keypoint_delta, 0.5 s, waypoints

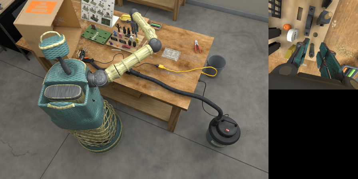R -82 1523 1593, 0 100 0, 43 0 90, 32. Base. Camera 2486, -5 86 50, 100 6 0

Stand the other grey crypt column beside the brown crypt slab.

R500513500 B500500500
